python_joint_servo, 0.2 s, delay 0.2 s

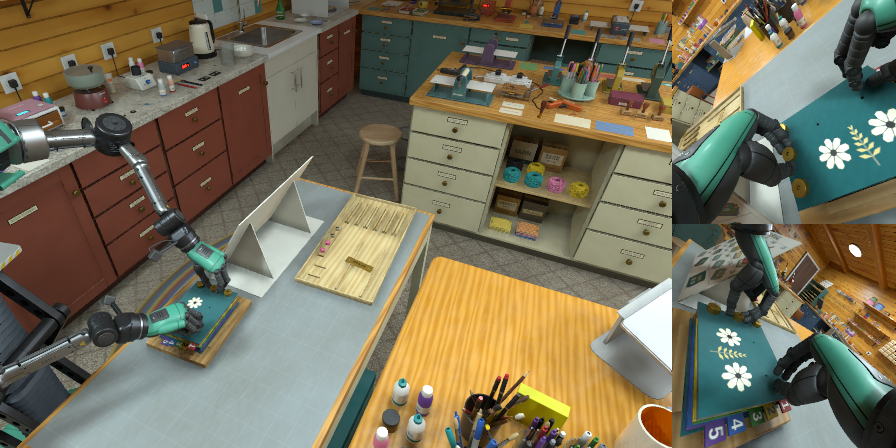R joints 28 14 -49 86 23 -31 5, 517 75 82, 32 28 -91, 66 62 42, 3, tips 15 38 124, 23 56 126, 6 56 126, -10 40 66, -21 39 60. L joints 72 58 -99 98 41 -40 57, 513 229 79, 0 2 -100, -99 15 0, 17, tips 14 -29 125, 23 -63 125, 6 -59 125, -10 -42 57, -22 -41 52. Torso joints 351. Base. Camera 988 -568 977, -12 78 -61, 99 17 1
right.servo_j([0.481, 0.250, -0.863, 1.492, 0.394, -0.542, 0.095])
right.gripper.move(0.003)
right.move_thumb(0.015, 0.038, 0.124)
right.move_index(0.023, 0.056, 0.126)
right.move_middle(0.006, 0.056, 0.126)
right.move_ring(-0.010, 0.040, 0.066)
right.move_little(-0.021, 0.039, 0.060)
left.servo_j([1.251, 1.010, -1.726, 1.717, 0.719, -0.706, 0.990])
left.gripper.move(0.017)
left.move_thumb(0.014, -0.029, 0.125)
left.move_index(0.023, -0.063, 0.125)
left.move_middle(0.006, -0.059, 0.125)
left.move_ring(-0.010, -0.042, 0.057)
left.move_little(-0.022, -0.041, 0.052)
torso.move(0.351)
base.move(0.000, 0.000, 0.000)

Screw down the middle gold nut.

right.servo_j([0.481, 0.247, -0.869, 1.467, 0.396, -0.530, 0.089])
right.gripper.move(0.016)
right.move_thumb(0.014, 0.025, 0.127)
right.move_index(0.023, 0.055, 0.125)
right.move_middle(0.006, 0.055, 0.126)
right.move_ring(-0.010, 0.041, 0.066)
left.servo_j([1.130, 0.778, -1.558, 1.648, 0.546, -1.411, 1.838])
left.gripper.move(0.011)
left.move_thumb(0.015, -0.034, 0.124)
left.move_index(0.023, -0.062, 0.126)
left.move_middle(0.006, -0.060, 0.125)
left.move_ring(-0.010, -0.041, 0.066)
left.move_little(-0.021, -0.039, 0.060)
torso.move(0.352)
